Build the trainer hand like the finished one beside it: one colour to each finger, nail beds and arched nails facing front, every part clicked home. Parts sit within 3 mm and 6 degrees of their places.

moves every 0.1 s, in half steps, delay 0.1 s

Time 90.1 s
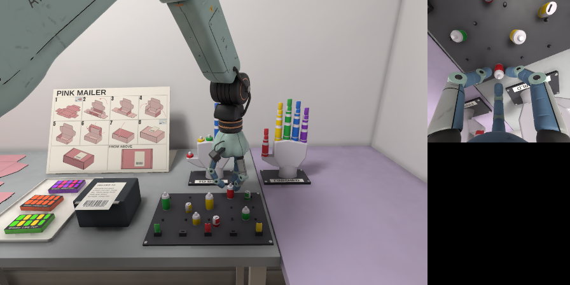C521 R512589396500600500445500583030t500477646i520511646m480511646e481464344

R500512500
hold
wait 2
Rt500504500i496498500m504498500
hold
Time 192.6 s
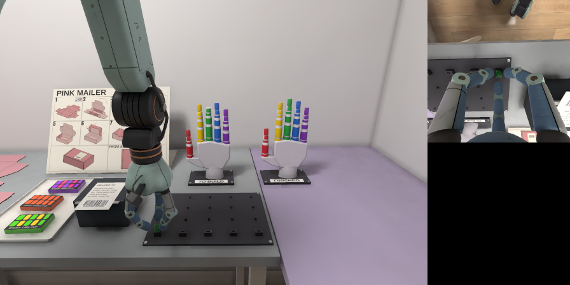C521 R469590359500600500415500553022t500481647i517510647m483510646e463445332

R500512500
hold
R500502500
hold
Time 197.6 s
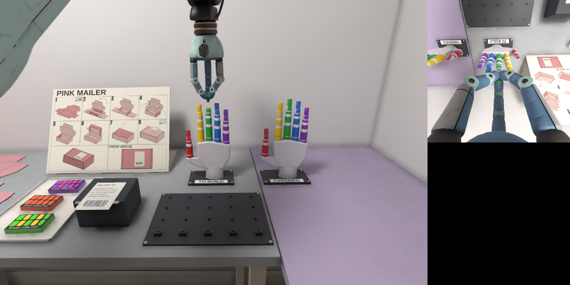C521 R498533424500600500414500552001t500493647i507504647m491505647e468457343

R500520500
R500514500t500507496
R500510500
R500508500
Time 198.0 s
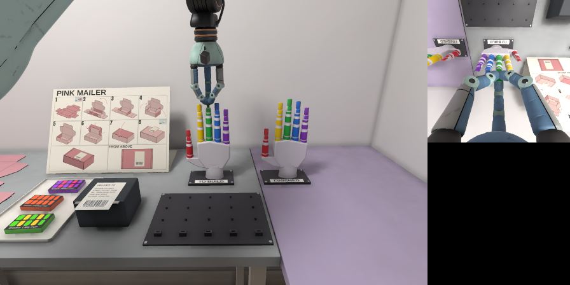C521 R498537424500600500414500550001t500493647i507504647m491505647e469457344

R500508500
R500508500
hold
Rt500508496i489494494m510494494
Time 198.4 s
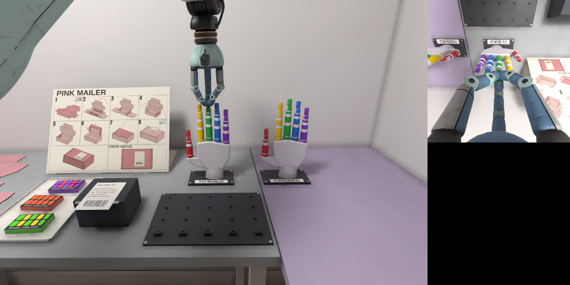C521 R498538424500600500414500550001t500493647i507504647m491505647e469457344

Ri488494492m511493493
Rt500509495i488493492m512493493
R500504500t500510494i487493491m513492492
R500510500t500511494i486492491m514492491
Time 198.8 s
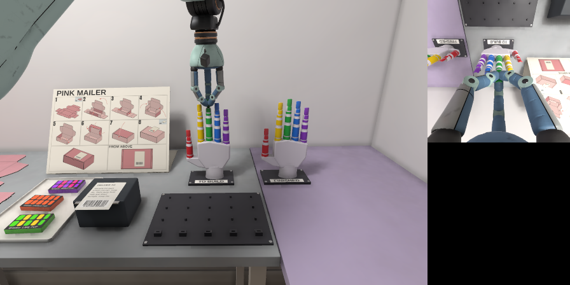C521 R498538424500600500414500550000t500493646i506504647m491505646e469457344

R500514500
R500516500
R500514500
hold
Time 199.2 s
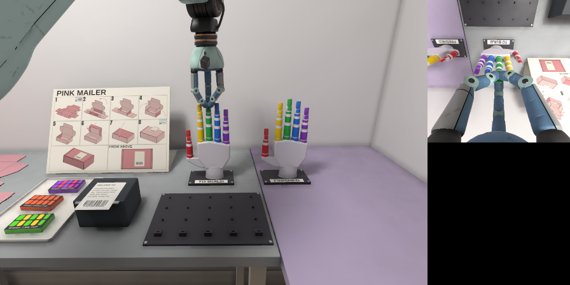C521 R498539424500600501414500550000t500494646i506504646m492505646e469458344

hold
R502508501
R502504501
R499502502
R500502500
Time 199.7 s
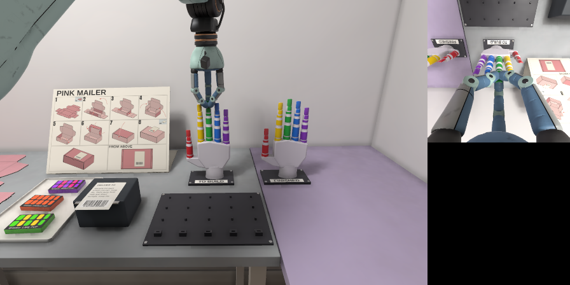C521 R498539424500600500414500550000t500493646i506504647m492505646e469458344

R500502500
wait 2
Rt500506497i493496496m507496496
Rt500499500i499500500m501500500
Rt500498500i502501500m498501500
Rt500496500i504502500m497502500
Rt500489500i510506500m491505500
Rt500488500i510506500m490506500
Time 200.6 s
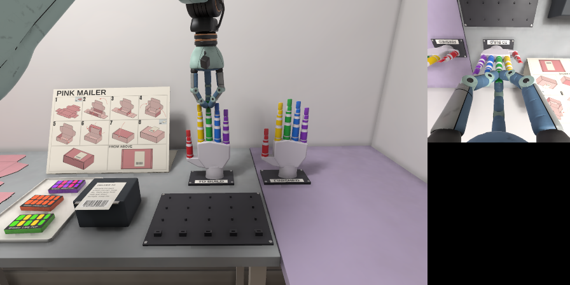C521 R498539424500600500414500550006t500490647i509505647m489507646e469458344

Rt500492500i507504500m495503500
Rt500498500m499500500
R500492500
R500482500
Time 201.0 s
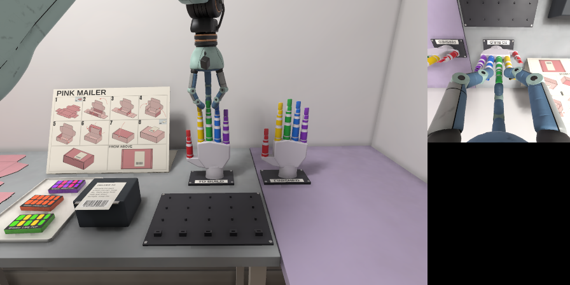C521 R498539424500600500414500550023t500481647i517510647m482510646e469458344

R500472500
R500466500i499500500
R500462500
R498462496500504500500
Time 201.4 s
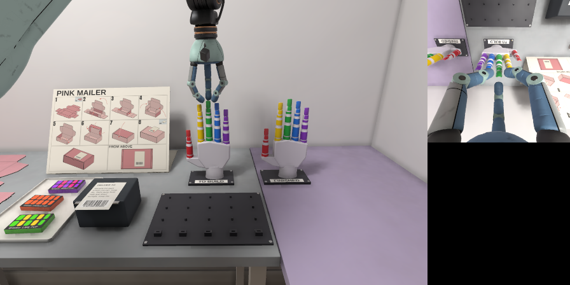C521 R498533424500600500414500550022t500481647i517510647m483510646e468456343

R498472493
R499486492500502500500
R501498493
R500500497
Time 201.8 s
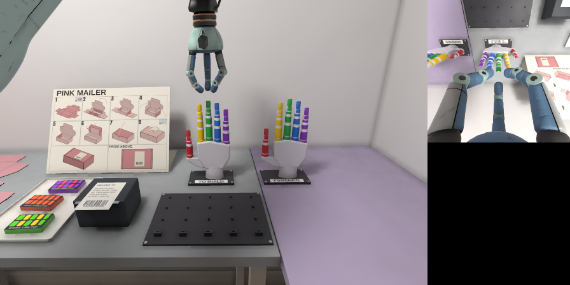C521 R497528423500600500415500552022t500481647i516510647m483510646e468454341

hold
hold
hold
R499494492t500488500i511506500m490506501
R498488483t500476500i521512500m480512501
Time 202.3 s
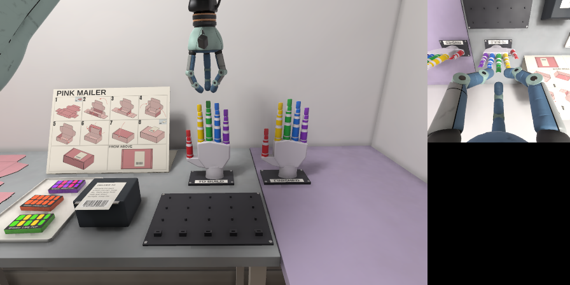C521 R497527422500600500415500552025t500479647i518511647m482510646e468454341

R496482476t500466500i530517500m471517500
R496480476t500463500i534519500m467519500
R496482479t500472499i527515499m473515499
R496488482i516509499
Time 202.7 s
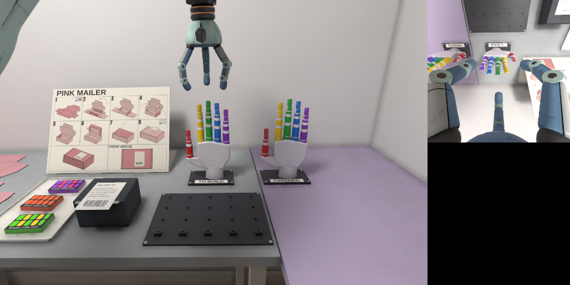C521 R496524417500600500415500552107t500438647i553531648m447530648e466449336

R499492489m493504499
R499496494t500498500
hold
hold
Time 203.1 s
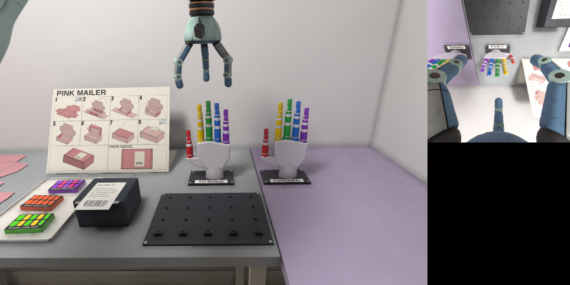C521 R496522416500600500415500552121t500431646i559534647m441534647e466448335

hold
hold
hold
hold
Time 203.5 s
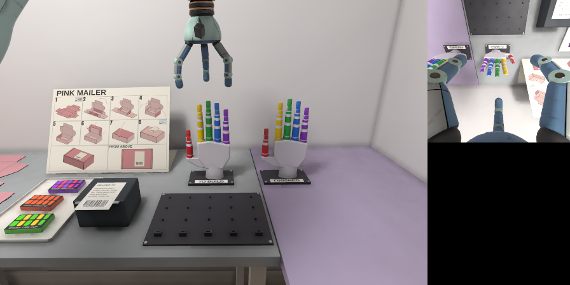C521 R496522416500600500415500552121t500431647i559534647m441534647e466448335

hold
hold
hold
hold
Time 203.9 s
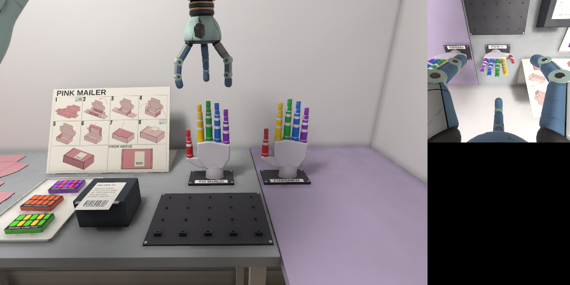C521 R496522416500600500415500552121t500431647i559534647m441534647e466448335

done
